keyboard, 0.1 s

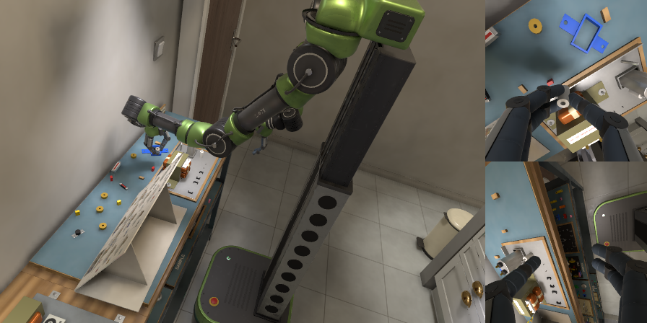R 213 879 1216, -33 94 8, 86 33 -38, 72, tips 0 -45 146, 12 44 147, -12 44 147. L -149 898 1107, 10 99 10, 76 -15 63, 4, tips 0 10 145, 12 -11 146, -12 -11 146. Base. Camera 1021, 13 62 77, 98 -21 0

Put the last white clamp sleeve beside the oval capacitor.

R> x1 L> d11 f1 w19 k1 q7 l2 x4
